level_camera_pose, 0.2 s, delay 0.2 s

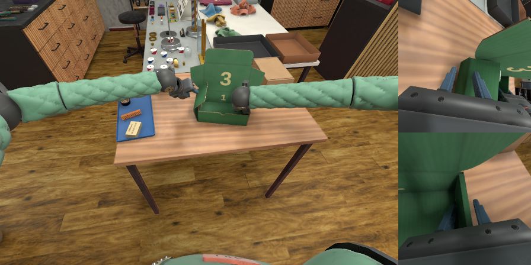R 245 638 691, 35 76 55, 93 -37 -8, 40. L -33 574 725, 46 71 53, 86 -49 -10, 38. Head -5 50. Camera 666, 0 77 64, 100 0 0
R561659423535576555593463492040 L492644431546571553586451490038 E500500

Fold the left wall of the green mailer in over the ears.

R562663423536573558592462490039 L502647430544570557588453490038
